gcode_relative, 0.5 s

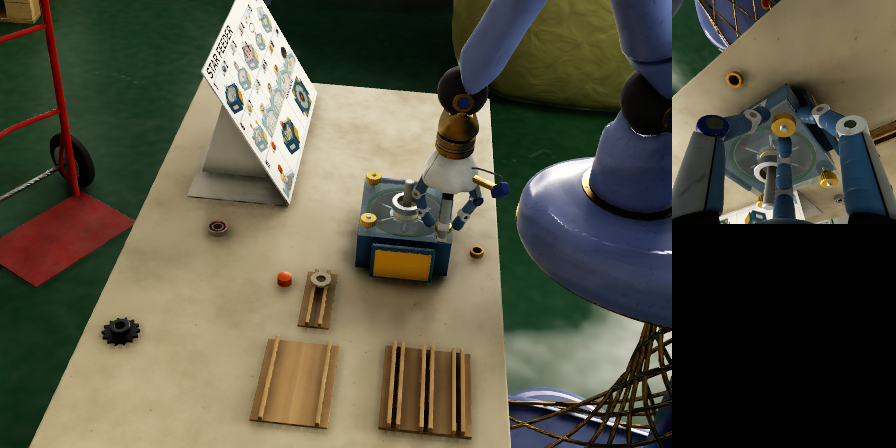R 340 114 94, 0 0 -100, 78 62 0, 35, tips 0 -26 146, 23 13 147, -21 13 146. Base. Camera 186 1270 980, 22 -76 -61, -95 -31 4

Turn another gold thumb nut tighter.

G91 G1 X-0.8 Y0.4 Z3.1 A0.0 B0.0 C0.0 S29.0
M100 (thumb) 0.0 4.2 0.2
M100 (index) -4.3 -2.5 0.0
M100 (middle) 4.1 -3.0 -0.1
